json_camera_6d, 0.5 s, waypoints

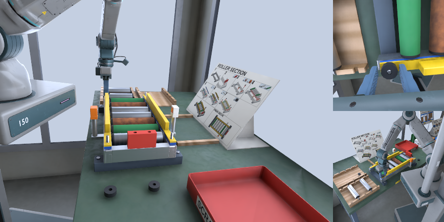R -284 -92 967, -10 93 35, 25 36 -90, 39. Base. Camera 367, 9 -93 -34
{"arm": {"position": [-0.284, -0.092, 0.967], "rotation": [0.965, 0.001, 0.264, 0.246, 0.363, -0.899], "gripper": 0.039}, "base": [0.000, 0.000, 0.000]}

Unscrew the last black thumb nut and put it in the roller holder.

{"arm": {"position": [-0.284, -0.092, 0.967], "rotation": [0.591, 0.335, -0.734, -0.801, 0.135, -0.583], "gripper": 0.039}, "base": [0.000, 0.000, 0.001]}
